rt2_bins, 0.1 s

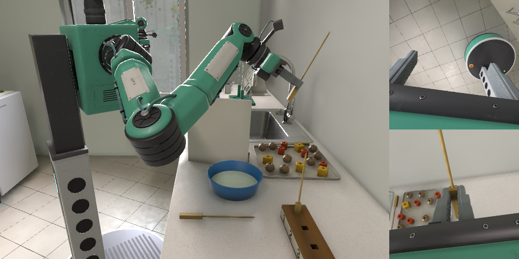R 429 -602 1257, 68 -48 -55, -56 -83 3, 11. L 442 514 1217, 0 0 -100, 0 -100 0, 110. Base. Camera -229 -1082 1409, 51 78 -36, 84 -55 -1

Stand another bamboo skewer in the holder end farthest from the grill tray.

0 128 106 130 121 115 129 238 128 128 128 128 128 128 0 128 128 128
